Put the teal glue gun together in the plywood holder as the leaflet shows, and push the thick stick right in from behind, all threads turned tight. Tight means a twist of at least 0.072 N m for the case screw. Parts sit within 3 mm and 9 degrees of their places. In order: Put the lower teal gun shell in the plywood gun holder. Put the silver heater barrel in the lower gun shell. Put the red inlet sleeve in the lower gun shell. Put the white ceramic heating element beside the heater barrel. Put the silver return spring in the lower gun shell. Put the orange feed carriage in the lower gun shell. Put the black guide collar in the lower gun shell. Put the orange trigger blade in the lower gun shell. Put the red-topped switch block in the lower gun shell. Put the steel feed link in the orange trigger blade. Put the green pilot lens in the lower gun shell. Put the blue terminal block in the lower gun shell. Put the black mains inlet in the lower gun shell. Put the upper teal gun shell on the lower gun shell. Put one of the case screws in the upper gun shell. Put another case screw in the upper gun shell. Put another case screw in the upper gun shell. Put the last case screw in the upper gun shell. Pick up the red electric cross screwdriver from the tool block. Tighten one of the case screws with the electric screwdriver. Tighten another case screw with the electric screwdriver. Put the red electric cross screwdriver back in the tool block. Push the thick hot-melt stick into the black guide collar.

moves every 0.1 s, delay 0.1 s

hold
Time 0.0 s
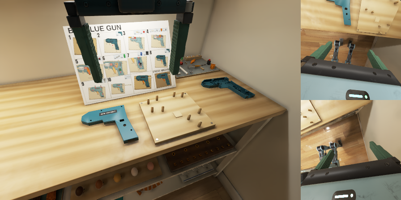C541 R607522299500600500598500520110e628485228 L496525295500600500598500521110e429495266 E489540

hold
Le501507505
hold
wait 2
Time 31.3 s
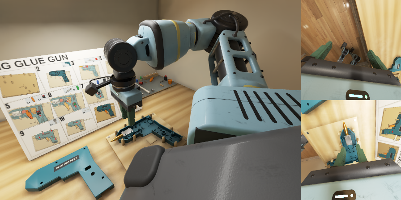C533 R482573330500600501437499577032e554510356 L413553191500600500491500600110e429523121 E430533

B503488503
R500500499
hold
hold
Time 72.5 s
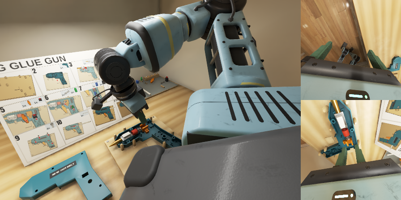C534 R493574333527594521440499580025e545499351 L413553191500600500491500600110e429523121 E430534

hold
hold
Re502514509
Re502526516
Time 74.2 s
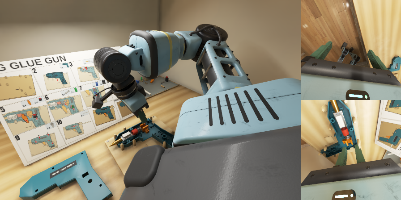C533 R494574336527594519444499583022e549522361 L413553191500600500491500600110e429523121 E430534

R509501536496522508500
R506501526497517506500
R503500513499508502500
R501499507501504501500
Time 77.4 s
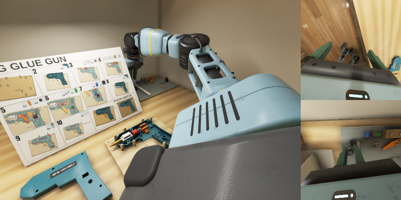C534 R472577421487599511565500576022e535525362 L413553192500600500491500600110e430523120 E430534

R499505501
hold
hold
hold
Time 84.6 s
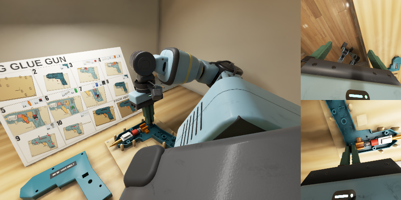C534 R500583338511599488422501437007e568546360 L413553192500600500491500600110e430523120 E430534

R500500500
hold
hold
hold
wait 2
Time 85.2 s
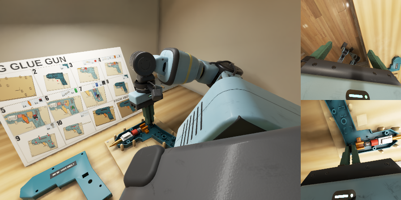C534 R500583338511599488422501437007e568546360 L413553192500600500491500600110e430523120 E430534

hold
R501501500
R502501500
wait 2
R500501501
R499501501
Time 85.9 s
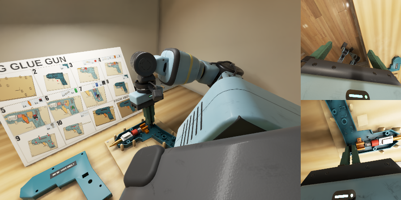C534 R500583338511599488422501437007e569546360 L413553192500600500491500600110e430523120 E430534

R499501501
R499501500
R499501500
R499501499
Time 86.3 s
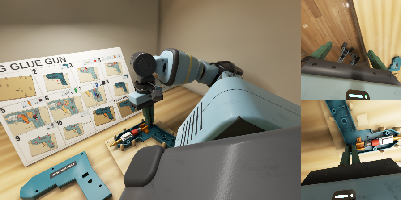C534 R500583338511599488422501437007e568546360 L413553192500600500491500600110e430523120 E430534

R499501499
R500501499
R501501499
R501501500
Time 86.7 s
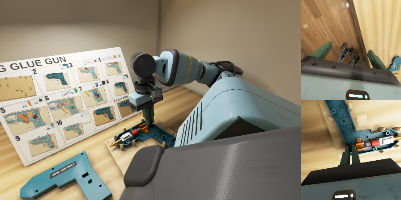C534 R500584338511599488422501437007e568546360 L413553192500600500491500600110e430523120 E430534

R500501501
R500502501
hold
hold
hold
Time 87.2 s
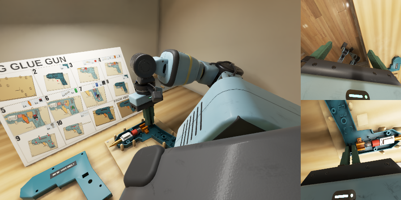C534 R500584338511599488422501437007e568546360 L413553192500600500491500600110e430523120 E430534

R500502500500500500503
hold
R500498500
R500491500
R500483500
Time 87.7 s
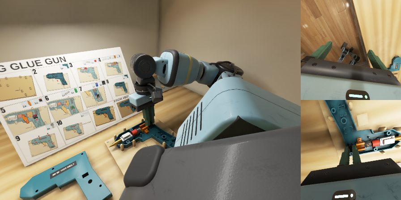C534 R500583338511599488422501437010e568546360 L413553192500600500491500600110e430523120 E430534

R500476500
R500478500500500500524
R500488500
hold
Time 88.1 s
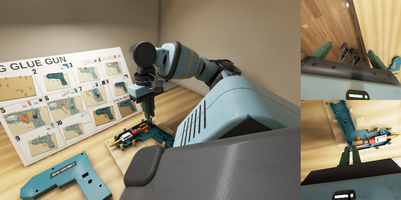C534 R500575338511599488422501437017e566545361 L413553192500600500491500600110e430523120 E430534

hold
hold
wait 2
B499498503
B494493511
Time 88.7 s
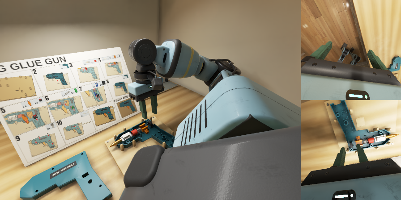C534 R500574338511599488422501437034e566545361 L413553192500600500491500600110e430523120 E430534

B488486524
B482478537
B478472546
B476469552
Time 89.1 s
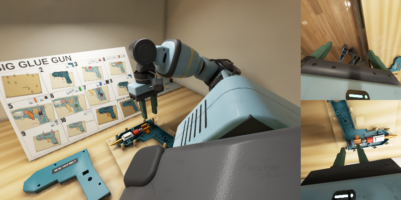C533 R500574338511599488422501437034e565545363 L413554192500600500491500600110e434523120 E430533

B475468554
B476468552
B478471547
B482477538
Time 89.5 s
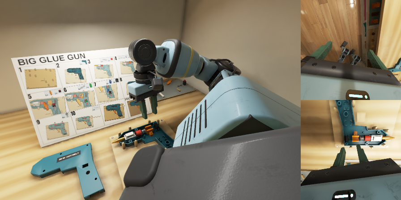C534 R500574338511599488422501437034e565545362 L413553192500600500491500600110e433523119 E430533

B487485527
B494493514
hold
hold
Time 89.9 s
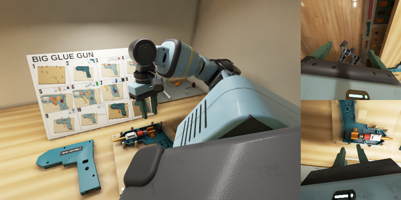C534 R500574338511599488422501437034e566545361 L413553192500600500491500600110e429523120 E430534

hold
hold
hold
hold
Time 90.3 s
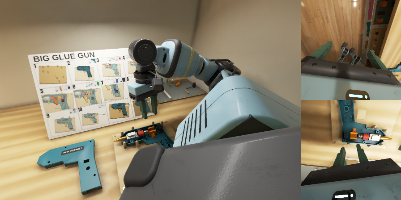C534 R500574338511599488422501437034e566545361 L413553192500600500491500600110e430523120 E430534

R500499501
R503494507500503500500
R506489513501505500500
R507489515501506501500
R506491514500506501500
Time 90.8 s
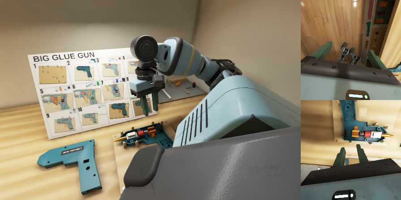C534 R502572341510599488420501440034e567545360 L413553192500600500491500600110e430523120 E430534

R505492513500505500500e507495497 Le501500500
R505492513501505500500e507491496
R506491514501506500500e508489496 Le500499501
R506491513501505500500e507491496
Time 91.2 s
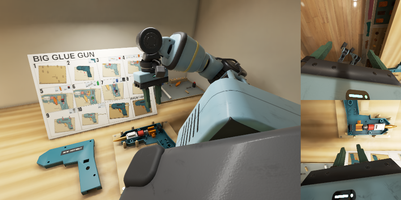C534 R504568348508599487415500448034e572543359 L413554192500600500491500600110e430522120 E430534

R507491517501507500500e508491495
R512487533502514501500e515487492
R519485549503520501500e518485490
R523489557504523501500e515489491
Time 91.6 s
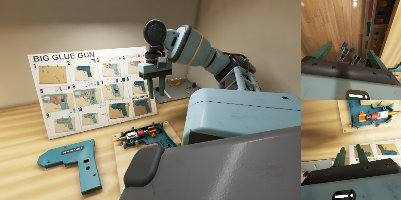C534 R508564356506599488409500459034e575540357 L413554192500600500491500600110e430523120 E430534

R523497559504524500500
R522504559504524500500
R522508559504525500500e500509501
R523509559504525500500e493511505
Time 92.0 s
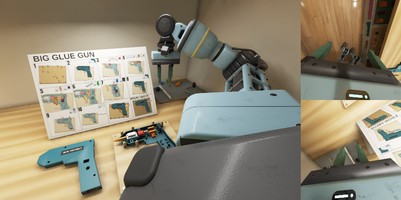C534 R518562385501600492400501499034e579538355 L413553192500600500491500600110e430522120 E430534

R522510559504525500500e489510507
R523511558504524499500e484510509
R524512556504523499500e481507510
R528516549503520498500e483506509
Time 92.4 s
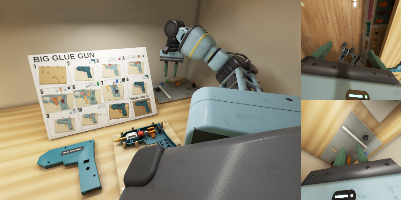C534 R528566411498600496407500536034e572542358 L413554192500600500491500600110e430523120 E430533

R531519541503516498500
R527520531503511499500
R521520522502507499500
R511518513
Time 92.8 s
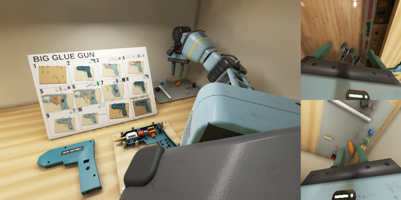C534 R540574427499600499416500555034e569543360 L413553192500600500491500600110e430523120 E430534

R504515505501501499500
R501508501
R500502500
hold
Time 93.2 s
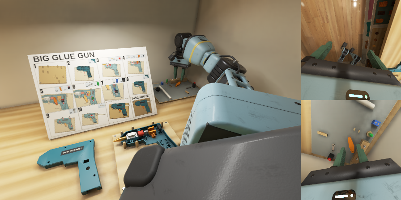C534 R542579429500600500418500557034e569543360 L413554192500600500491500600110e430523120 E430534

hold
R500506500500501500493
R500512500
R500517501501501501500
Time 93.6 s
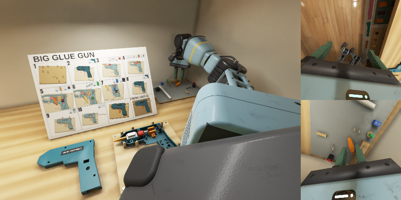C534 R542582429500600500418500557027e570544359 L413554192500600500491500600110e430523120 E430534

R500519500
R500516500500501500500
R500510500
R500505500
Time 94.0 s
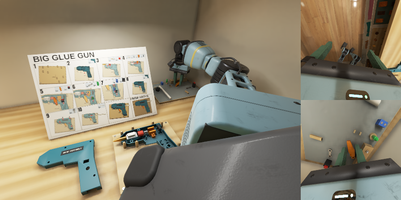C534 R542589429500600500419500558027e572545358 L413554192500600500491500600110e430523120 E430534

hold
hold
R500500500500500500487
hold
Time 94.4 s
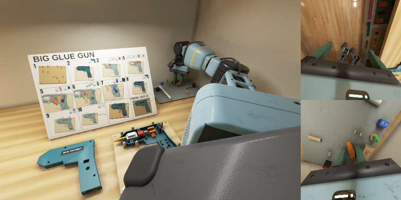C534 R542589429500600500419500558025e572545358 L413554192500600500491500600110e430523120 E430534

hold
hold
hold
R500500500500500500493
hold
R500500500500500500504
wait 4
R500490500
R499479499
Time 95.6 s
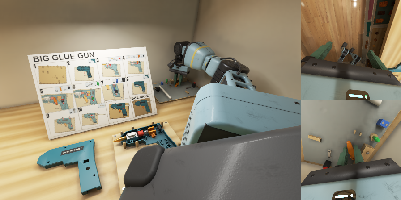C534 R542587429500600500419500558019e572544358 L413554192500600500491500600110e430523120 E430534

R495470495500498500500
R490465489500497500500
R481467478500494500500
R474473468500492500500
